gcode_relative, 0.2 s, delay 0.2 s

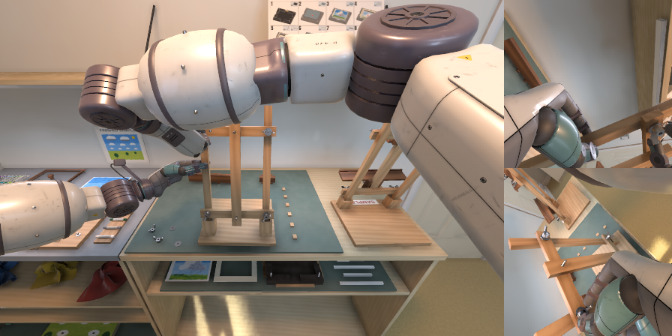R 773 154 1240, 97 -1 -25, -20 -60 -77, 5, tips 21 40 153, 24 76 155, 8 54 93. L 792 159 1121, 6 -98 20, -96 0 27, 1, tips 22 -44 153, 24 -74 154, 9 -56 78. Base. Head 0 30. Camera 217 0 1444, 87 0 -50, 0 -100 0

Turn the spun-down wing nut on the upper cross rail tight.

T1 G91 G1 X0.1 Y-0.5 Z0.5 A12.6 B0.4 C-3.2 S3.7
T1 M100 (index) -0.9 -0.1 -0.9
T2 G91 G1 X0.0 Y0.0 Z0.0 A0.0 B0.0 C0.0 S0.0
